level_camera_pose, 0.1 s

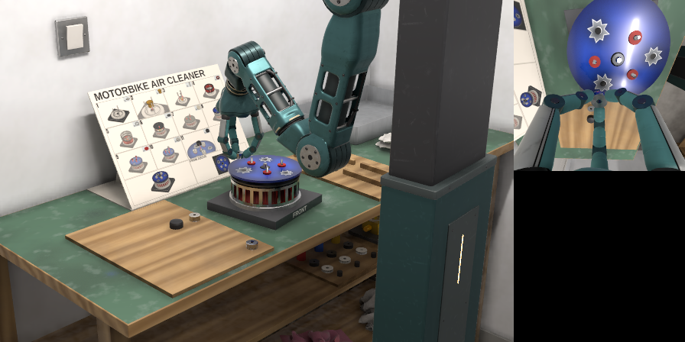R -45 591 1679, 0 100 0, 32 -1 -95, 20, tips 0 -19 152, 16 9 152, -16 9 152. Base. Camera 1541, 0 36 93, 100 0 0
R489648670500600500532499405020t500500500i500500500m500500500 B500500500

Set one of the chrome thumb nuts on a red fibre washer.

R494647677501600500532500405005t500506498i493496496m506496497
